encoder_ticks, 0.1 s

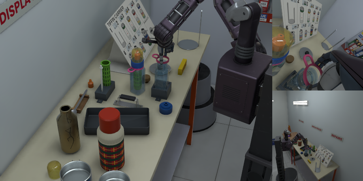R joints 142 10 -140 115 109 -74 144, 441 -108 1048, 0 1 -100, 38 -93 -1, 52, tips 13 7 105, 20 71 105, 5 72 105, -9 36 47, -18 35 43. Torso joints 650. Base. Camera -338 1240 2030, 45 -66 -60, -83 -56 -1
3662,2158,454,3355,3285,1204,3684,52,13,7,105,20,71,105,5,72,105,-9,36,47,-18,35,43,650,0,0,2048

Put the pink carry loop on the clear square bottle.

3648,2154,448,3361,3271,1216,3701,37,15,23,104,19,63,105,5,65,104,-9,36,46,-18,35,43,650,0,0,2048
